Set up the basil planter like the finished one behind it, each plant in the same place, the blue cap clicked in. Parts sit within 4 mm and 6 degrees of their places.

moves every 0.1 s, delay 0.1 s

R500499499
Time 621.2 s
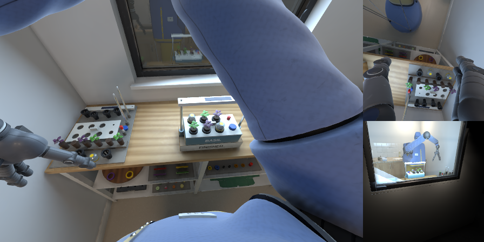C548 R405600285500600500402500480152t500408677i515590678m485590678e491486345

R500497499
R500494499e501496501
R500489499e501490501
R500484499e500485502
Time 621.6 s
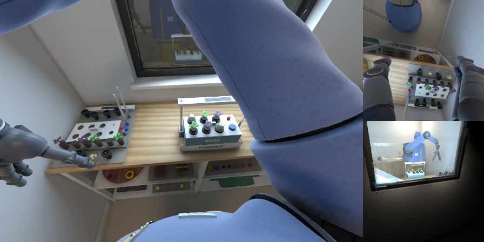C548 R405600285500600500402500480152t500408677i515590678m485590678e491486345

R501479498e501481502
R501475498e502478501
R500473499e503477500
R500475499e502479501
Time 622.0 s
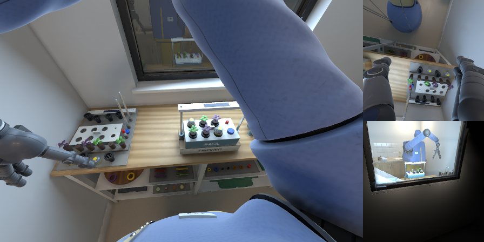C548 R405598285500600500402500480152t500408677i515590678m485590678e492485345

R500477499e501480501
R500480499e500481501
R500479499e501481501
R500480499e501482502
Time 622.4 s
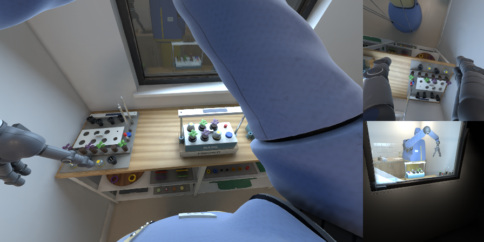C548 R405598285500600500402500480152t500408677i515590678m485590678e492485345

R500479499e501481501
R500479498e501481501
R500480498e501482501
R500481499e501483502
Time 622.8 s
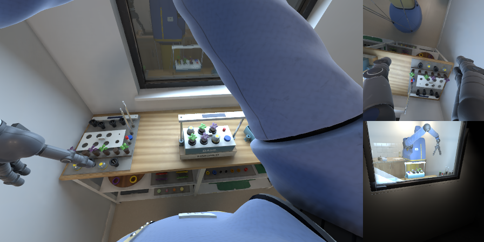C548 R405598285500600500402500480152t500408677i515590678m485590678e492485345

R500481499e501482502
R501480499e501481502
R501480498e501481502
R500479498e501481501
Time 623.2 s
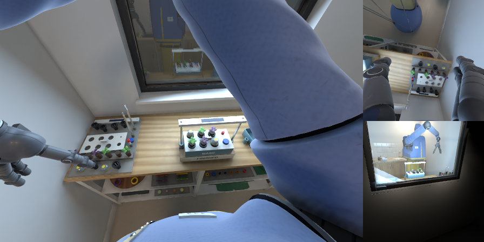C548 R405598285500600500402500480152t500408677i515590678m485590678e492485345

R500480499e501482501
R500480499e501482502
R500479499e501481502
R500478499e501480501
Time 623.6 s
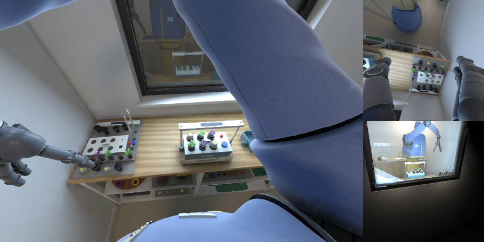C548 R405598285500600500402500480152t500408677i515590678m485590678e492485345

R500479499e501481501
R500483498e500483502
R500488498e499487503
R500493499e500493502
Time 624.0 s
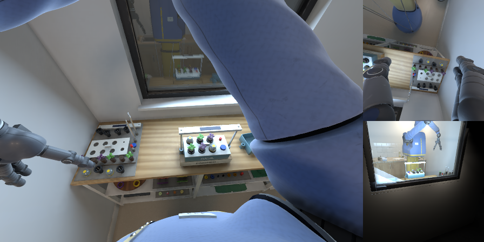C548 R405600285500600500402500480152t500408677i515590678m485590678e491486345

hold
hold
hold
hold
hold
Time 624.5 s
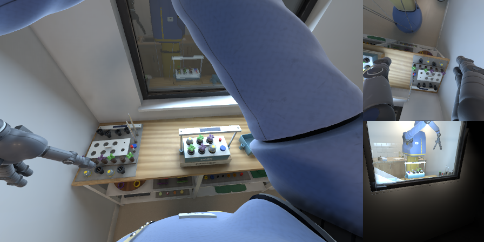C548 R405600285500600500402500480152t500408677i515590678m485590678e491486345

R502507504500495500500t500508500i500492500m500492500e504495499
R503516510500489500500t500512500i500488500m500488500e505496501
R504524516500483500500t500511500i500489500m500489500
R505529520500480500500t500509499i500490499m500490499
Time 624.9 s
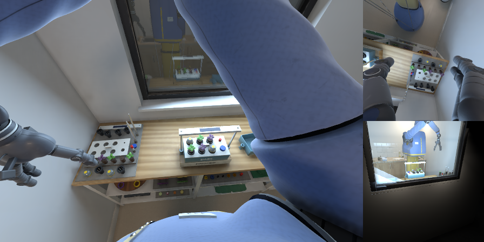C548 R406607289500600500406500465138t500419677i515579679m485579679e492486346

R506534525500477500500t500507499i500489499m500489499
R507538527500474501500t500506500i500489500m500489500
R507541528500472501500t500506500i500488500m500488500e506516513
R507542529501472500500t500507500i500487500m500487500e504514511
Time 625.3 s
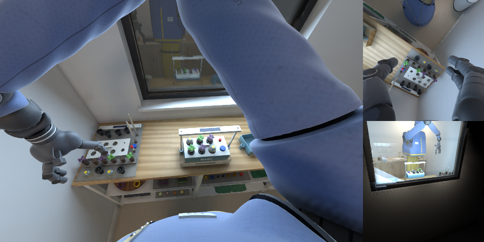C548 R409624301500600499426500433117t500427677i515567678m485567678e494493351

R507541529501472500500t500508500i500488500m500488500e503516511
R507541528500472501500t500508500i500488500m500488500e505518512
R507542529500471501500t500508500i500488500m500488500e504518511
R507542529501471500500t500509500i500488500m500488500
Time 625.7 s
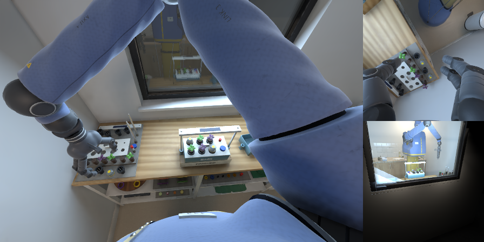C548 R412642314500600499461499408093t500436677i515552678m485552678e495500356

R506541529501472501500t500510500i500488500m500488500
R506541528500472501500t500510500i500488500m500488500
R507540529501472501500t500510500i500488500m500488500e499517507
R507538527501474500500t500511500i500488500m500488500e498516506
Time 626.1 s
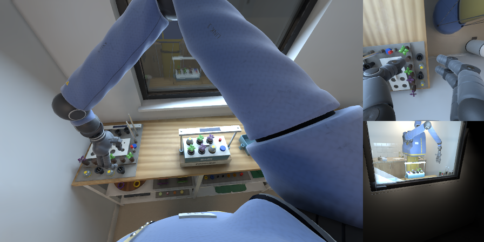C548 R415661327500600500503500400068t500448677i515538678m485538678e495508359

R505532522501478500500t500512500i500488500m500488500e502523510
R504526518501482501500t500512500i500495500m500495500e507530514
R503518513501487501500t500512500i500495500m500495500e508527513
R502511508500491500500t500512500i500497500m500497500e507520510
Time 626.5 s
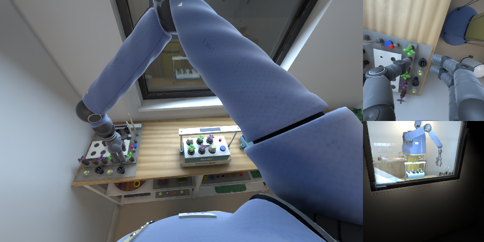C548 R417673336500600500530500405044t500462677i515528678m485528678e497518363

R501505503t500504500i500499500m500499500e503512505
R500501500501499500500t500506499i500493499m500493499e501505502
Rt500504500i500499500m500499500
Rt500506499i500496499m500496499
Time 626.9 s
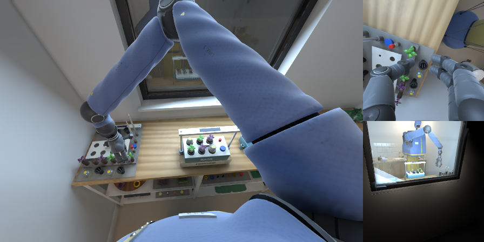C548 R417675337500600500534500406031t500470676i515524678m485524678e497521365

Rt500513497i500492498m500492498
R500499499t500502500i500502500m500502500
R500498498t500499501
hold
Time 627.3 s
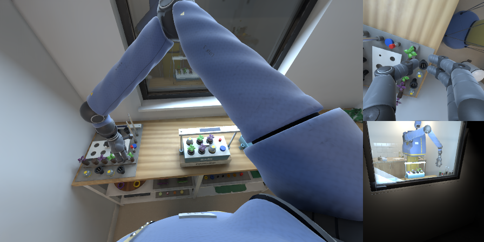C548 R417675337500600500534500406025t500476676i515523677m485523677e497521365

Ri500503501m500503501
hold
hold
B501502499
B503509496
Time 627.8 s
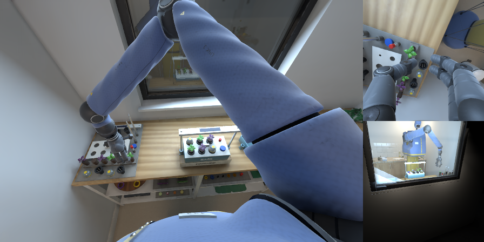C548 R417675337500600500534500406030t500474677i515526678m485526678e497521365

B506519492
B509528489
B512537485
B515545481
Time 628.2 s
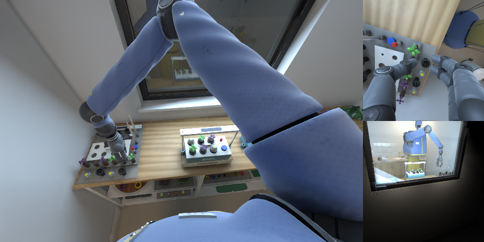C548 R416674337500600500534500406030t500474677i515526678m485526678e493521365

B517552478
B519557477
B521560475
B522563474
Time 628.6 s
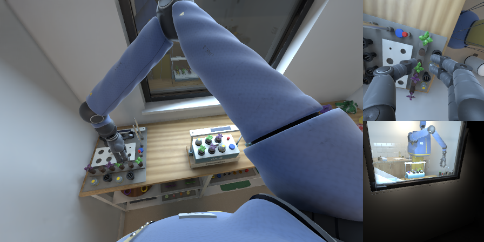C548 R417675337500600500534500406030t500474677i515526678m485526678e495521365

B522564474
B521563474
B520560475
B519556477
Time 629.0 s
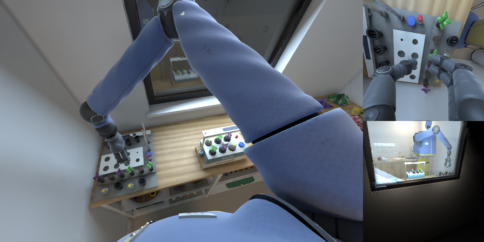C548 R417675337500600500534500406030t500474677i515526678m485526678e496521365

B517550480
B515544482
B512537485
R502498499 B509527489
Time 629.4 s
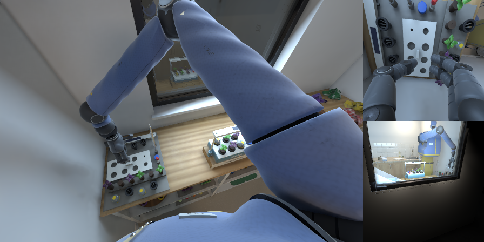C548 R418675337500600500534500406030t500474677i515526678m485526678e497521365

B506517493
B503508497
hold
hold
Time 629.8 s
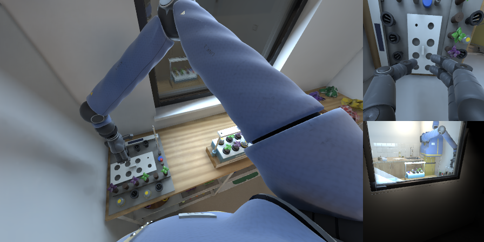C548 R418675336500600500534500406030t500473677i515526678m485526678e499520364

hold
hold
hold
R498509499
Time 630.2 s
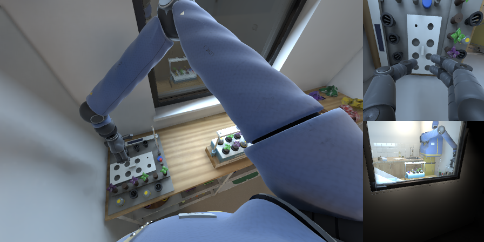C548 R417674337500600500534500406030t500473677i515526678m485526678e497521365

R499519498
R499528498e495530505
R499534498e501543510
R499539498e500547509
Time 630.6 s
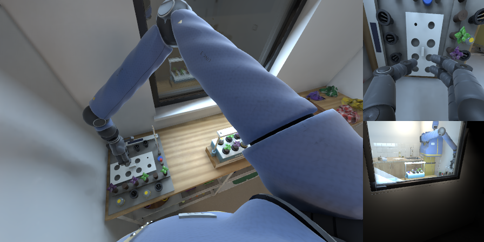C548 R417684337500600500534500406030t500473677i515526678m485526678e496533367

R499541499e497543505
R498537498e502546506
R499530497e510552508
R499521498
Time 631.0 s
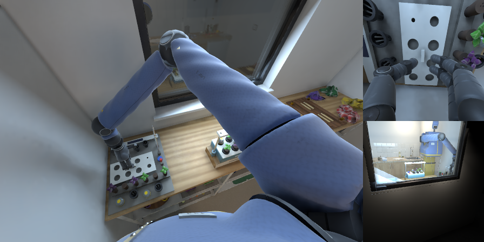C548 R416701336500600500534500406030t500473677i515526678m485526678e497553369

R500513499
R500505500e507518503
Re507514503
hold
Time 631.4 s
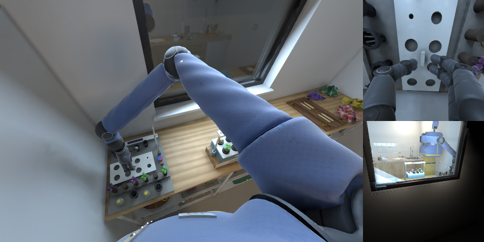C548 R417706336500600500534500406030t500473677i515526678m485526678e499560370

hold
R499500498
hold
hold
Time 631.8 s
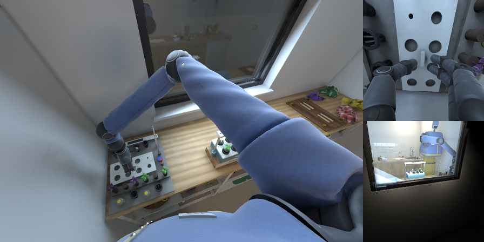C548 R416707336500600500534500406030t500473677i515526678m485526678e499561370

R499499498
hold
R499499499
hold
hold
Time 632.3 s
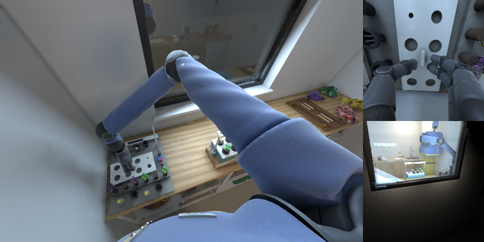C548 R416707336500600500534500406030t500473677i515526678m485526678e498561370

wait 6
R501499499
hold
hold
hold
R499506499
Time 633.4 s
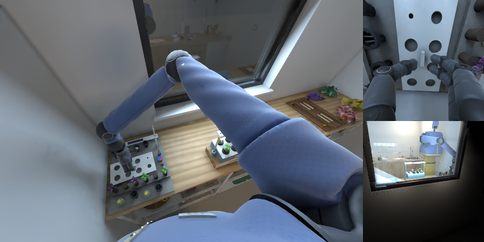C548 R416707336500600500534500406030t500473677i515526678m485526678e499561370

R499513500
R500515500e502518500
R500512500t500504500i500496500m500496500e505520501
R500509499t500505500i500495500m500495500
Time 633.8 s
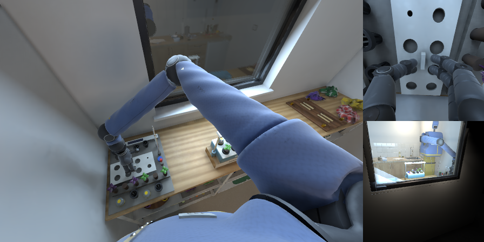C548 R416713337500600500534500406029t500474677i515525678m485525678e499567370

R500506499t500505500i500495500m500495500
R500503499t500505500i500495500m500495500
Rt500505500i500495500m500495500
Rt500505500i500495500m500495500
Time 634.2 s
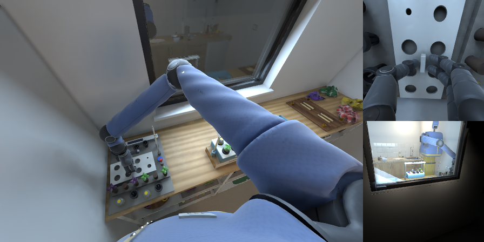C548 R416715337500600500534500406016t500480677i515519678m485519678e499569370

Rt500505500i500495500m500495500
Rt500499500i500495500m500495500
Rt500498500i500495500m500495500
Rt500505499i500497499m500497499
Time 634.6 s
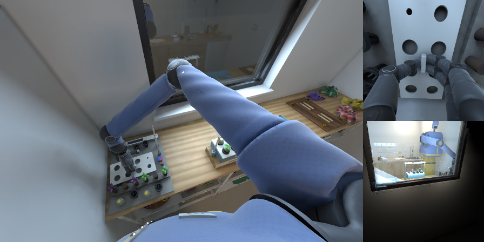C548 R416715337500600500534500406011t500481677i515514679m485514679e499569370

Rt500514495i500493497m500493497
R499497499t500522491i500489495m500489495
R500488499t500521490i500486494m500486494
R500477499t500521490i500484493m500484493
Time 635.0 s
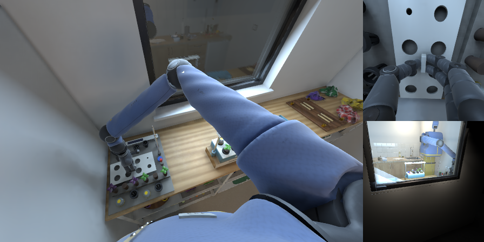C548 R416713337500600500534500406006t500485676i515514678m485514678e500567370

R500466500
R500458500t500520491
R499449502
R499443503e507459502
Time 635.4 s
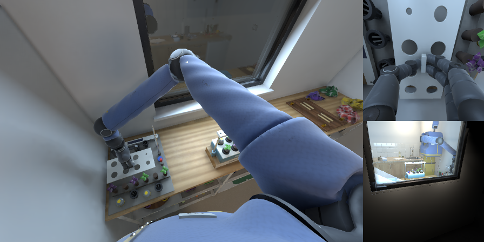C548 R416696337500600501534501406006t500486676i515514678m485514678e503556372

R499438506e509454501
R499435510e513456501
R499434516e515458500
R499435522e517457499
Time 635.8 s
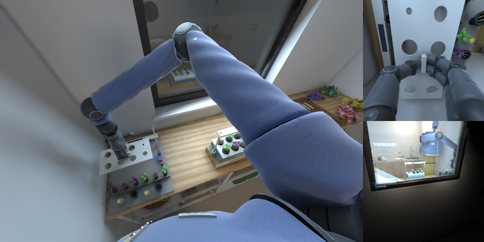C548 R416668342500600501534501406006t500486676i515514678m485514678e508536372

R500443532e519462499
R502449542e520467499
R515460547
R529469547
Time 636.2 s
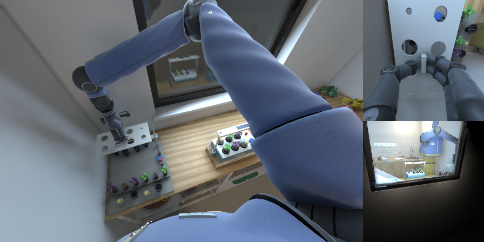C548 R419647359500600500534500406006t500486676i515514678m485514678e519520373

R545479541
R555486534e555488507
R561492526e558491506
R563495521e559495504
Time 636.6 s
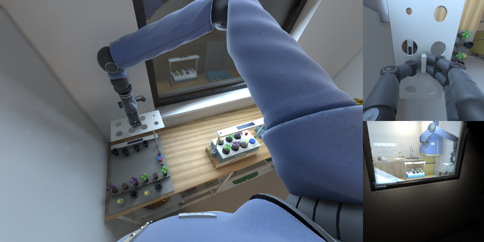C548 R441640374500600500534500406006t500486676i515514678m485514678e542515375

R563498518e559498502
R563500518e560501500
R562502517e558501497
R563503517e558502494
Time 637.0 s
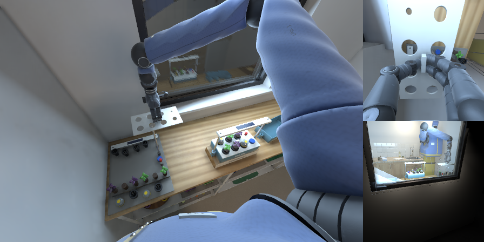C548 R469641383499600500534501406006t500486676i515514678m485514678e569514375

R563504517e557503492
R564504517e556505490
R563505517e555506488
R563506517e552508486
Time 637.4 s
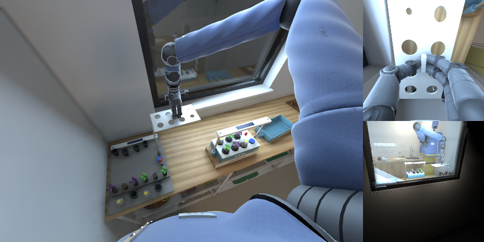C548 R497644391500600500534500406006t500486676i515514678m485514678e594515370

R562507518e551509484
R562509518e550509482
R563509518e548510481
R562508518e545510480
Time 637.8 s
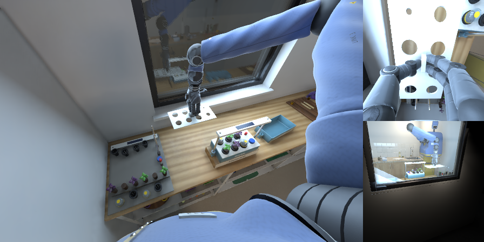C548 R524648399500600500534500406006t500486676i515514678m485514678e616519362

R562508518e543511479
R562508518501499499500e539511479
R562508519e536510479
R561508519500498499500e537520479
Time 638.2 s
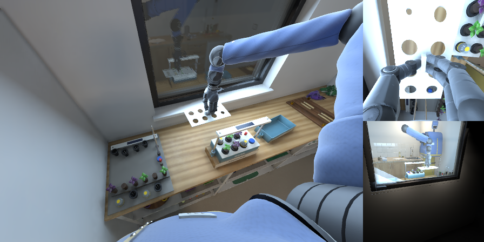C548 R552653407500600500535500406006t500486676i515514678m485514678e634523352

R562508519e537527479
R563508519501499499500e532520479
R562507520501498499500e525511481
R562507519e521509483
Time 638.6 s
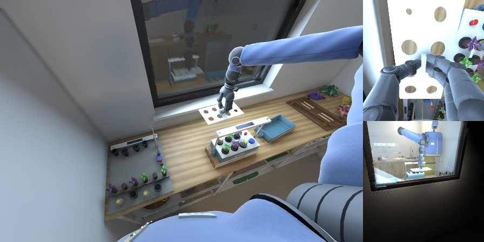C548 R579657416500600500537500407006t500486676i515514678m485514678e648530342

R562506519501498499500e518509485
R562507518501498499500e518516486
R563509517501498499500e518522486
R563511515
